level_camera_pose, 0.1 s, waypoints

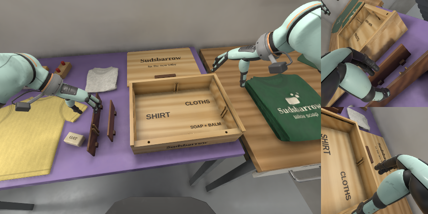R 211 314 349, 0 100 0, -71 0 71, 81, tips 13 -10 103, 18 89 104, 3 90 105. L -249 412 286, 0 100 0, -99 0 -14, 37, tips 13 -14 105, 18 -64 106, 4 -64 105. Base. Head 0 45. Camera 516, 0 81 59, 100 0 0
R553578337500600500429500571081t500500500i500500500m500500500 L438603322500600500401500486037t500500500i500500500m500500500 B500500500 E500500

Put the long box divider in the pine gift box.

L438604322500600500401500486036t500499500m500499500 E505499
